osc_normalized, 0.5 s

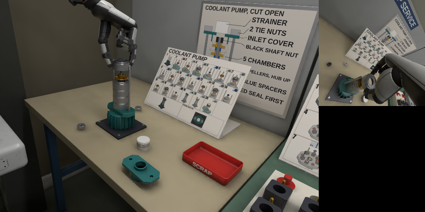R 531 -79 263, -6 -20 -98, 96 -27 0, 33, tips 21 29 177, 22 104 178, 9 64 89, -15 61 80, -31 59 72. Base. Camera 46 -711 457, 68 61 -41, 69 -72 7

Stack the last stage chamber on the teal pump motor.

[0.004, -0.003, -0.125, 0.000, 0.000, 0.000, 0.73, 0.000, 0.000, 0.000, 0.000, 0.000, 0.000, 0.000, 0.000, 0.000, 0.000, 0.000, 0.000, 0.000, 0.000, 0.000, 0.000, 0.000, 0.000]
